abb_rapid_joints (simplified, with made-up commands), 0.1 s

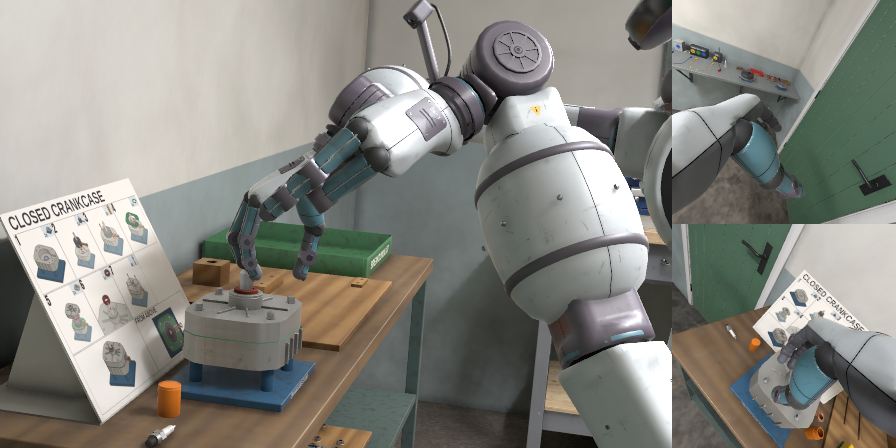R joints 120 25 -88 113 59 -78 70, 670 121 1054, 0 0 -100, 93 37 0, 43, tips 21 26 153, 34 90 155, 9 90 154. L joints 37 56 33 139 25 -115 108, 531 589 1232, 79 5 -61, 9 -100 4, 68, tips 21 2 153, 21 -118 155, 9 -54 93. Torso joints 438. Base. Camera 272 1553 1380, 21 -96 -17, -97 -23 7
T_ROB_R: MoveAbsJ [119.6,24.9,-88.0,113.0,58.6,-78.0,69.8], v10, fine, tool0;
T_ROB_R: g_MoveTo 43.5;
T_ROB_R: Set_thumb [21.1,25.9,153.2];
T_ROB_R: Set_index [34.0,89.6,155.1];
T_ROB_R: Set_middle [9.2,90.0,154.5];
T_ROB_L: MoveAbsJ [36.8,56.0,33.3,138.6,25.3,-115.3,108.3], v10, fine, tool0;
T_ROB_L: g_MoveTo 68.1;
T_ROB_L: Set_thumb [21.2,2.5,153.4];
T_ROB_L: Set_index [21.1,-118.2,154.5];
T_ROB_L: Set_middle [8.8,-53.9,92.9];
Set_torso [438.3];
Set_base [0.0,0.0,0.0];

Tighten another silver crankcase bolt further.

T_ROB_R: MoveAbsJ [118.8,27.4,-86.8,112.8,62.0,-71.9,58.4], v100, fine, tool0;
T_ROB_R: g_MoveTo 45.1;
T_ROB_R: Set_thumb [21.2,24.8,153.2];
T_ROB_R: Set_index [33.9,90.2,155.0];
T_ROB_R: Set_middle [9.2,90.5,154.5];
T_ROB_L: MoveAbsJ [36.8,56.0,33.3,138.7,25.3,-115.3,108.3], v10, fine, tool0;
T_ROB_L: g_MoveTo 67.8;
T_ROB_L: Set_thumb [21.2,1.5,153.4];
T_ROB_L: Set_index [21.2,-117.8,154.2];
T_ROB_L: Set_middle [8.8,-53.9,93.0];
Set_base [0.1,0.0,0.0];
